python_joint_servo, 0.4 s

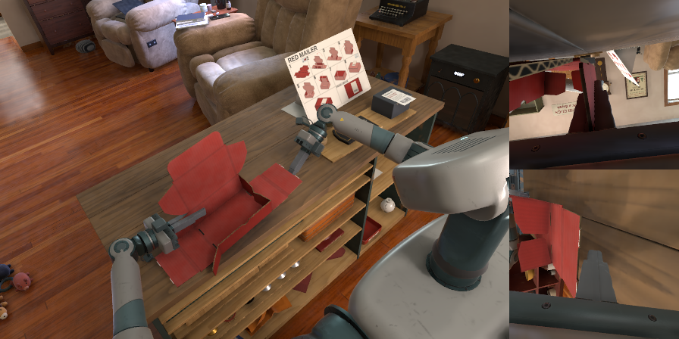R joints 56 35 -44 72 -74 87 -162, 680 -170 31, -11 78 -62, 8 -61 -78, 0. L joints 43 36 -35 71 129 -69 99, 705 163 62, 13 -98 -12, 99 13 -1, 3. Torso joints 588. Base. Camera -35 337 863, 66 -35 -66, -54 -83 -10
right.servo_j([0.979, 0.617, -0.769, 1.258, -1.299, 1.519, -2.826])
right.gripper.move(0.000)
left.servo_j([0.753, 0.626, -0.602, 1.240, 2.243, -1.209, 1.736])
left.gripper.move(0.003)
torso.move(0.588)
base.move(0.000, 0.000, 0.000)

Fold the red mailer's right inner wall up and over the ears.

right.servo_j([0.977, 0.617, -0.768, 1.261, -1.300, 1.514, -2.825])
left.servo_j([0.772, 0.635, -0.648, 1.255, 2.174, -1.190, 1.763])
left.gripper.move(0.005)
